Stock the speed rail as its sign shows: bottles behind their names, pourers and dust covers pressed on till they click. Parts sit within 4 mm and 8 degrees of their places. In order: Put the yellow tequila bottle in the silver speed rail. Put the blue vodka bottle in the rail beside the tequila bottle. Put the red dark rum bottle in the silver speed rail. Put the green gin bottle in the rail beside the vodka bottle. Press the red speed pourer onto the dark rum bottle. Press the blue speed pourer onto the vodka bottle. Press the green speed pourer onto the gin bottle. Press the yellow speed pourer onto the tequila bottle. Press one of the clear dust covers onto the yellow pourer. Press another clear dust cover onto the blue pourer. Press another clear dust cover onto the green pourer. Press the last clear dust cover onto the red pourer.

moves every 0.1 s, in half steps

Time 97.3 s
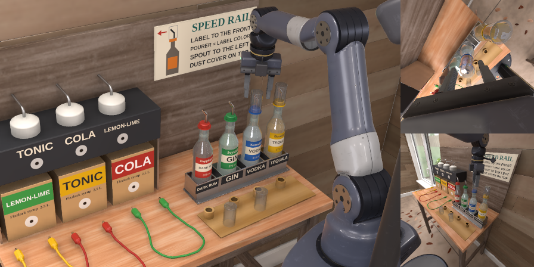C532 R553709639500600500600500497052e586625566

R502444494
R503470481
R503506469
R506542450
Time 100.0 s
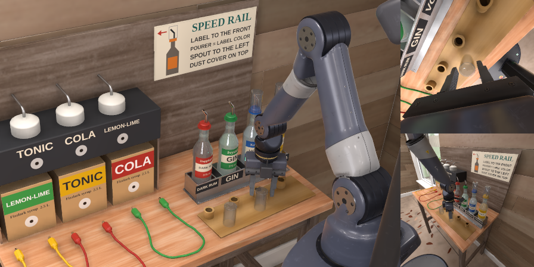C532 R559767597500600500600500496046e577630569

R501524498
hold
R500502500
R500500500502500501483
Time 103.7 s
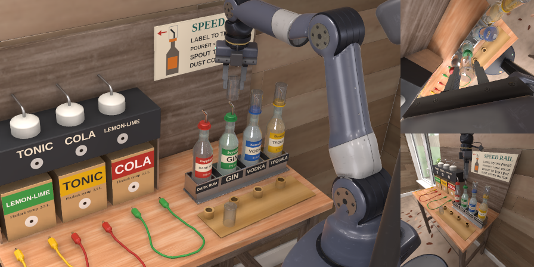C532 R535698628500600500600500497035e582623559

R503536497
R501552498
R501560498
R501552498
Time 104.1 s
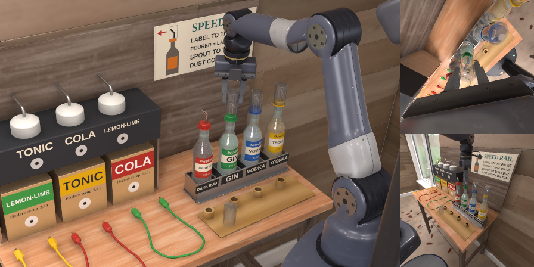C532 R535709627500600500600500496035e581624560

R501536498
R501526498
R501522498
R501518498
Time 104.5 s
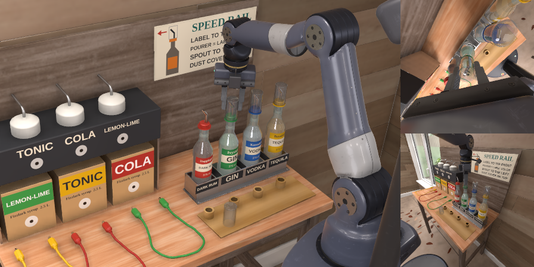C532 R535714627500600501600500496035e580625561

R501524498
hold
R501526498
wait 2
R501516498
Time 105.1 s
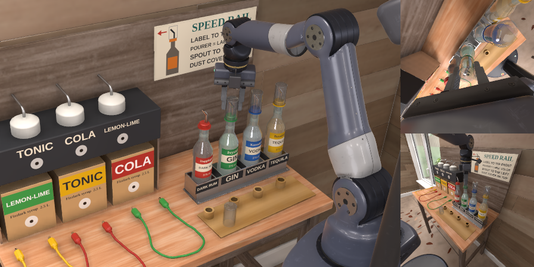C532 R535714627500600500600500496035e580625562

R501508498
R501500498
R501492498
hold
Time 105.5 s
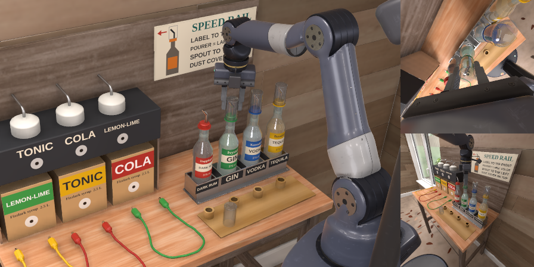C532 R535714627500600500600500496035e580625562

R501492498
hold
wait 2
R501496498500500500517
R501498498
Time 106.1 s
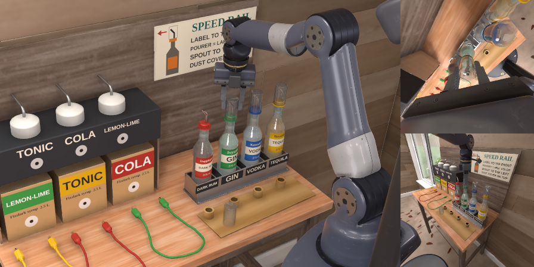C532 R535713627500600500600500496041e580625561

hold
R503502500
hold
hold
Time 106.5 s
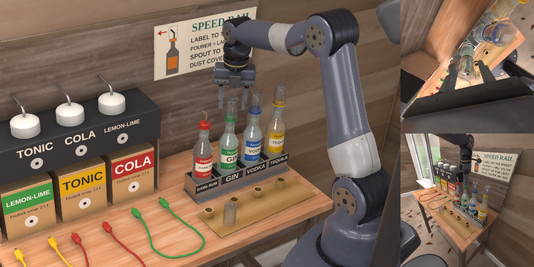C532 R535713627500600500600500496052e580625561

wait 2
R501482498
R501464498
R503452497
R502456494
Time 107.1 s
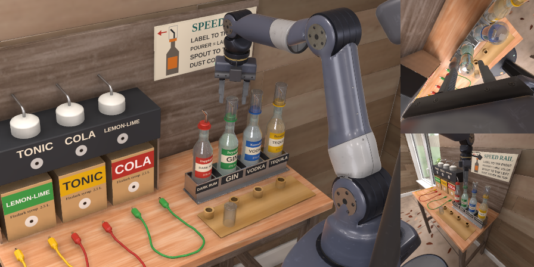C532 R535707627500600500600500496052e581624560

R500482482
R500518466
R501550443
R501570422
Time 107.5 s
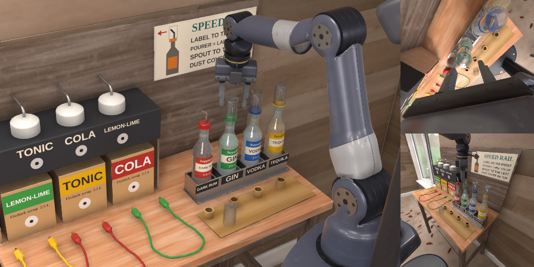C532 R535710620500600500600500496052e582622555

R501580409
R501584406
R500586405
R501584406
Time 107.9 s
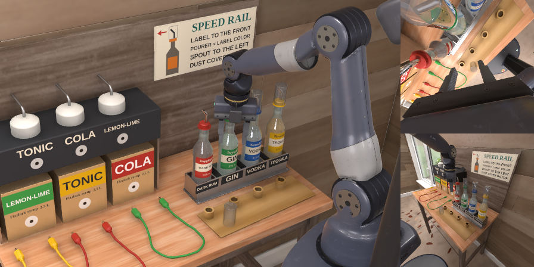C532 R535728600500600500600500496052e582620549

R501586406
R500588411499500502500
R499592431
R501592453
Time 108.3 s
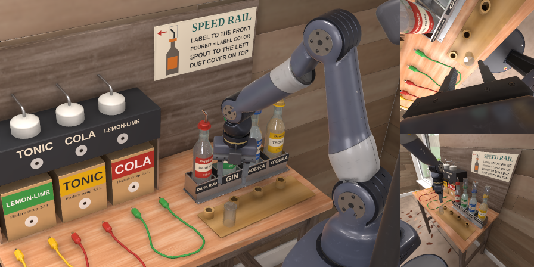C532 R536748581500600500600500496052e576622549

R501572477
R501546493
R500522500
R502508501
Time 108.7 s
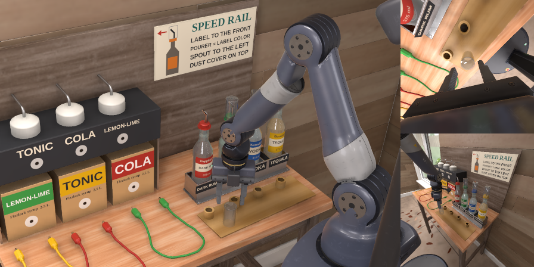C532 R536759578500600500600500496052e568626553

R502502501
hold
hold
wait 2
R503510500
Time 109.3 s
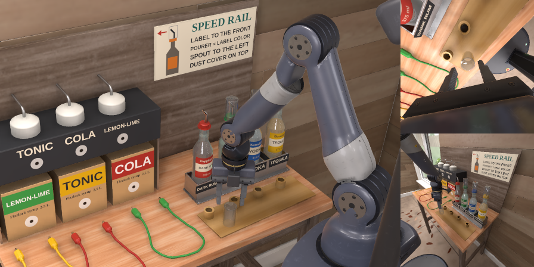C532 R536760578500600500600500496052e568626553

R506524500500500500496
R504538501
R502542501500500500497
R502536501
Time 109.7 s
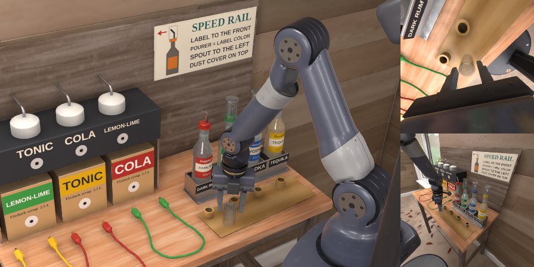C532 R536767578500600500600500496046e563630558

R503522500
R501510498
hold
hold
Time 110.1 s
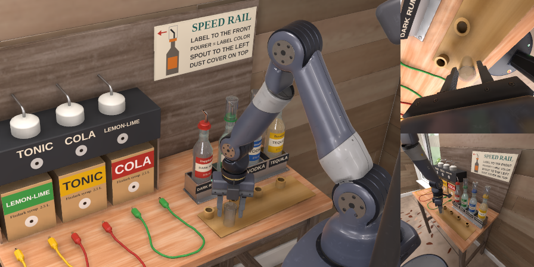C532 R536770578500600500600500496046e561632559

R502500501500500500483
hold
hold
hold
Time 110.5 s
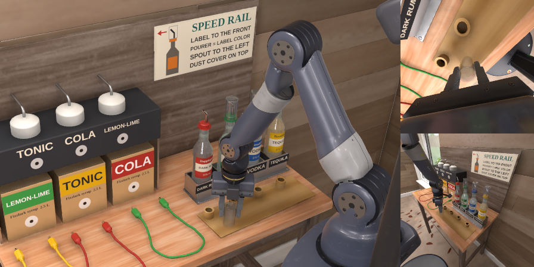C532 R536770578500600500600500496035e561633559

hold
hold
R501482498500500500490
R501462498
R503432500
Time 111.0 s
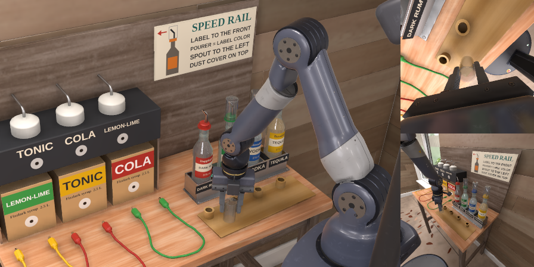C532 R536765578500600500600500496035e563630557

R502406501
R500388503
R499380507
R497378513
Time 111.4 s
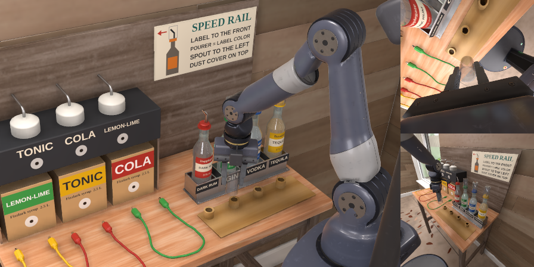C532 R536740579500600500600500496035e579620545

R493380518
R488382526
R483386535
R476394550
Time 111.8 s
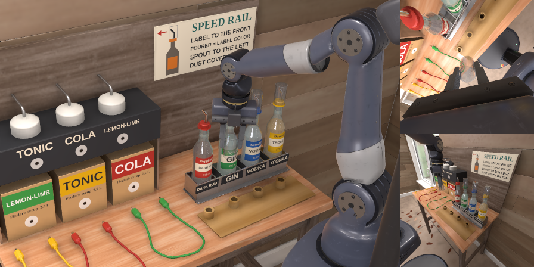C532 R532715586500600500600500496035e589616538

R468404562
R459420578
R455436590
R453446592
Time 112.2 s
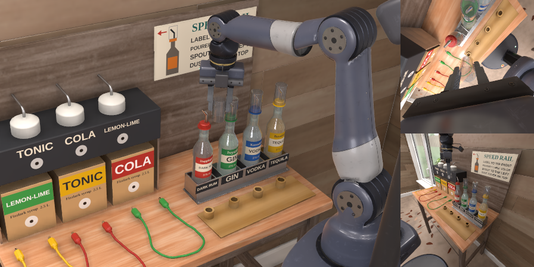C532 R523698603500600500600500497035e584618545

R457454584
R468476565
R478498544
R489516522
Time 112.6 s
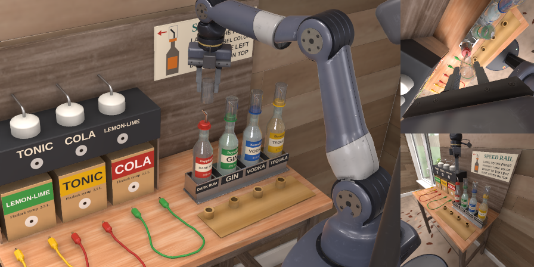C532 R516694615500600500600500497035e576624555

R496524507
R502518501
R503508500
hold
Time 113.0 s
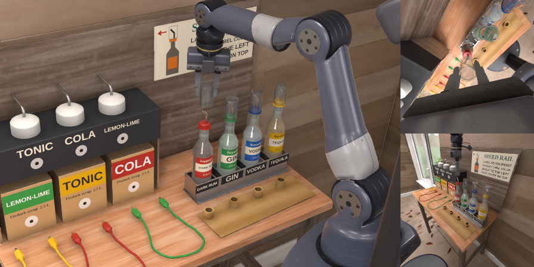C532 R516698616500600500600500497035e575624556

R501500498
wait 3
R501516498
R500534497
R500552497
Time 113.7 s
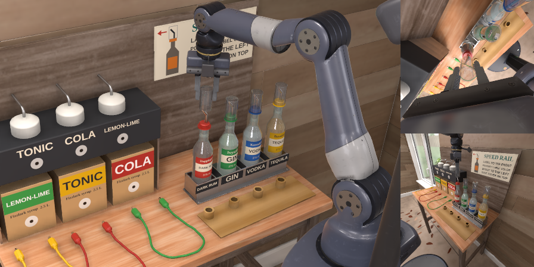C532 R516700615500600500600500496035e574625556

R500560500
R502552501
R503536500
R501526498
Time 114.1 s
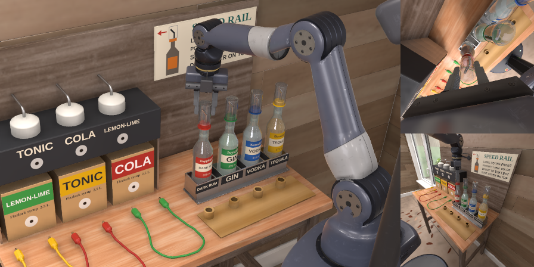C532 R516712615500600500600500496035e572626558

R501522498
R501520498
R501524498
R500526500
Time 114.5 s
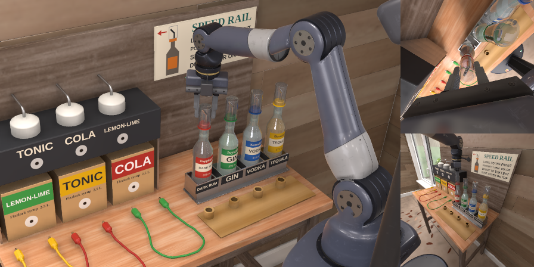C532 R516714615500600500600500496035e572627559

hold
hold
R500518500
R501510498
R501500498
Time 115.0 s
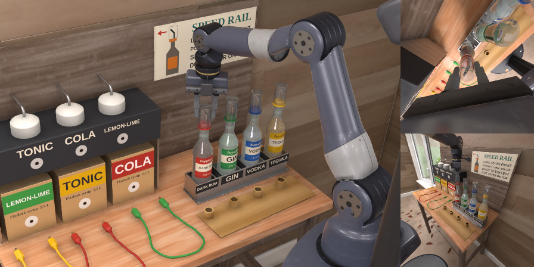C532 R516714615500600500600500496035e572627558

R501492498
hold
hold
hold
hold
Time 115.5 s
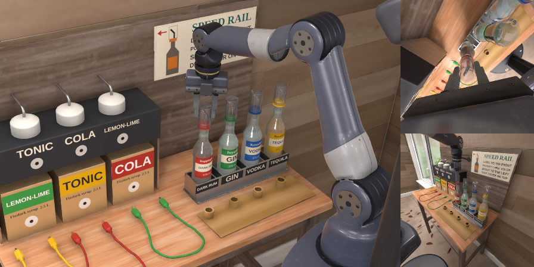C532 R516714615500600500600500496035e572626558

R501494498500500500517
R501498498
hold
hold
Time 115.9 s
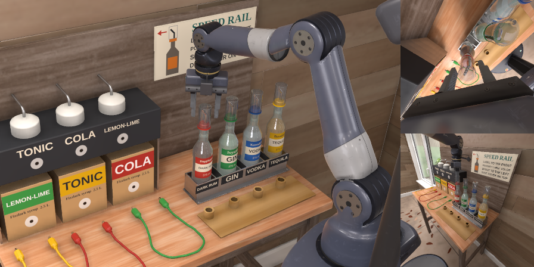C532 R516713615500600500600500496052e572626558

hold
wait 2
R503484500
R503464500
R503440497
